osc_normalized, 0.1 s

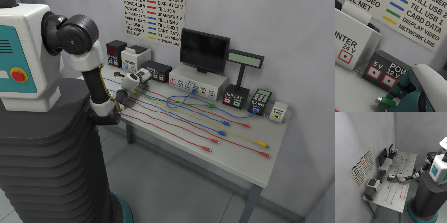R 555 -304 24, 58 -9 -81, 73 -39 57, 0, tips 15 35 124, 16 55 125, 6 45 63, -10 43 56, -22 42 51. Base. Camera -674 -466 695, 81 1 -59, 3 -100 3

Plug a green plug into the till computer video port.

[0.000, 0.000, 0.000, 0.000, 0.000, 0.000, 1.00, 0.000, 0.000, 0.000, 0.000, 0.000, 0.000, 0.000, 0.000, 0.000, 0.000, 0.000, 0.000, 0.000, 0.000, 0.000, 0.000, 0.000, 0.000]
